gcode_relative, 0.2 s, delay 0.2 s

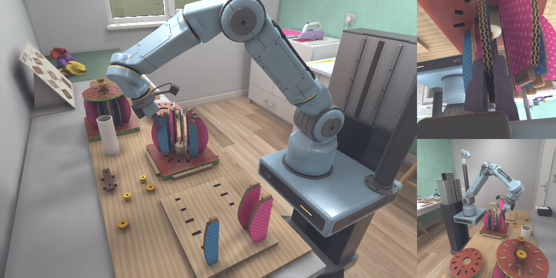R 500 -219 162, -39 0 -92, 1 -100 0, 7. Base. Camera 677 475 540, -38 -76 -53, -89 45 0

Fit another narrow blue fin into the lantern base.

G91 G1 X0.0 Y-0.1 Z-6.2 A0.0 B0.0 C0.0 S4.4
